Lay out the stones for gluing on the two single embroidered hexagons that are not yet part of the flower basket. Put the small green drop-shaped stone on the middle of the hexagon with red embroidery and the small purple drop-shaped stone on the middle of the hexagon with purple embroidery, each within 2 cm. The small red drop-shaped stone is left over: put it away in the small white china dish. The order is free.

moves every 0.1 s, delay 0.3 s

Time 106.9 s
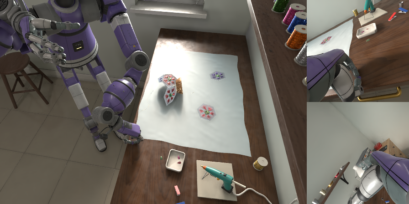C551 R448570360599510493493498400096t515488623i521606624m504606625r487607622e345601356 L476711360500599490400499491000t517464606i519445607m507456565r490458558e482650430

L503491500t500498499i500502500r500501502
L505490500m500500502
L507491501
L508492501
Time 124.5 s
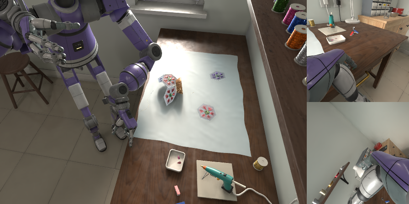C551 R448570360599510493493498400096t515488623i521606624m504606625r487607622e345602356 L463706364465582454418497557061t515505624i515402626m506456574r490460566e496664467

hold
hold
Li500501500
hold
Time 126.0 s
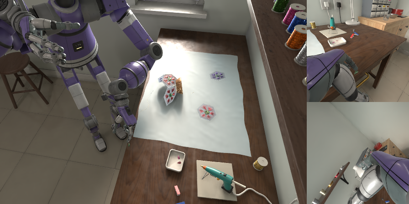C551 R448570360599510493493498400096t515488623i521606624m504606625r487607622e345602356 L464701365465582454418497557039t515490625i515416626m506456573r490460565e498663467

Li500499500
hold
L499501499500499498500t500498500i500503500
L499502498499497495500t500488500i501512500m500500498r500500498
L499503498498496491500t500496500i500504500m501500500r500499500
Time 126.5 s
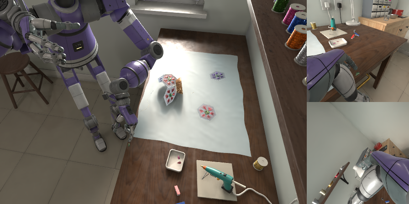C551 R448570360599510493493498400096t515488623i521606624m504606625r487607622e345602356 L464700365465582454418497557049t515497625i515409625m506456574r490460566e499662468

L499504497497494488500t500492500i500508500m500500499r500500499
L498505496496493486500t499500500i500499500m500500501r500500501
L498506496496492485500e482509489
L498506496496492484500t500502500i500500499e482507488
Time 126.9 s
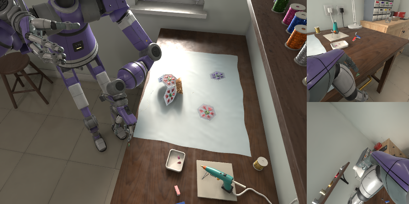C551 R448570360599510493493498400096t515488623i521606624m504606625r487607622e345601356 L465701364477584451415508553038t515490625i515417626m507456574r490459566e495665466

L499506496496492484500t501496500i500507500
L499506496496492484500t501499500i500502500
L499506497496492484500t500494500i500506500
L499506496496492484500t501483497i502517497m500500497r500500498
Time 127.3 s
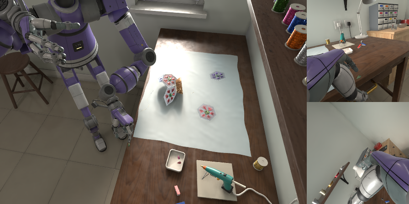C551 R448570360599510493493498400096t515488623i521606624m504606625r487607622e345601356 L465703362501583445414529542036t515489625i515420625m506456574r490460566e487668461

L500506496495492484500t500496500i500502500m500500501r500501500
L500506496495492484500t500499500i500501500m500500501r500500501
L500506497496492484500t499504501i498494501r500500501
L500506497496492484500i499500500
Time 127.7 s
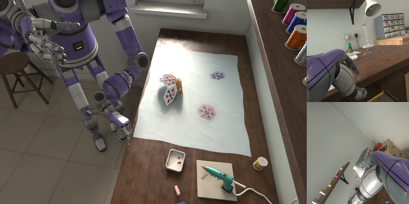C551 R448570360599510493493498400096t515488623i521606624m504606625r487607622e345601356 L466706361526577441419550530018t516477623i516432624m506456573r490460565e478671456

L501506497496492484500t500491499i500508499m500500499r500500499
L501506497496492485500t500497500i500501500m499500500r500499500
L501505497497493487500t501493499i501504500m500500499r500499500
L501504498497495489500t501481495i502517495m500500498r500500498
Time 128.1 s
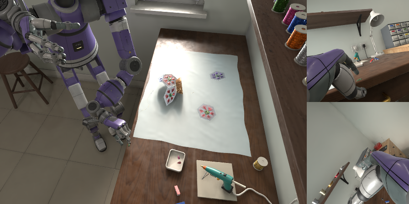C551 R448570360599510493493498400096t515488623i521606624m504606625r487607622e345601356 L467708359549564441430570518022t515479624i515429625m506456574r490460566e467671450

L500503498498496492500t500497500i500503500m501500500r500501500
L500502499499497495500t501488497i501511497m500500499r500500498
Lt499511503i498489503m500500502r500500501
Li499492502r500500501
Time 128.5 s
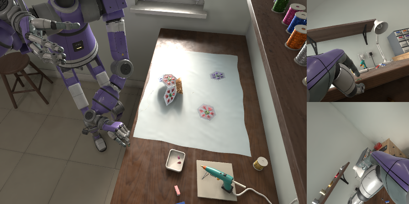C551 R448570360599510493493498400096t515488623i521606624m504606625r487607622e345601356 L468709359562553443441580510003t516466622i516440623m506457573r490459565e460671446

hold
hold
L501501500t500503500i500497500
hold
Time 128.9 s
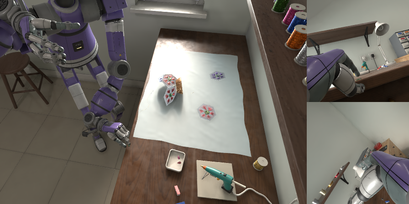C551 R448570360599510493493498400096t515488623i521606624m504606625r487607622e345601356 L468709358565551444443582508015t515474625i515432625m506457574r490460566e456670444

L502502499
L502502499t500501500
L501503499
L500504500
